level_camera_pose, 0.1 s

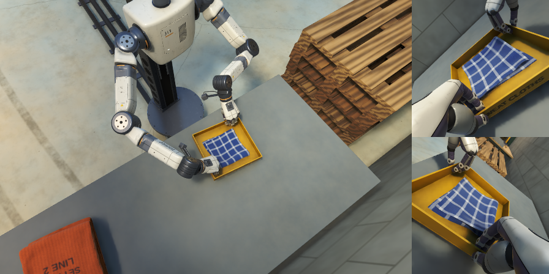R 34 1146 349, 1 100 0, 90 -1 43, 0, tips 16 39 124, 20 52 124, 5 52 126, -12 53 122, -27 52 110. L 125 1148 595, 0 100 0, -45 0 90, 0, tips 15 -40 125, 19 -53 125, 4 -54 125, -12 -54 121, -29 -53 110. Base. Camera 2006, 2 91 40, 100 -2 0
R509787337501600500590499543000t500500500i500500500m500500500r500500500l500500500 L531787399500600500455500590000t500500500i500500500m500500500r500500500l500500500 B500500500

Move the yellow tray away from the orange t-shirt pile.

R512787340501600500592499539000t503534482i499487494m500490495r501494497l501495499 L537787401500600500458501591000t504464481i500517493m500509495r500503499l502505498
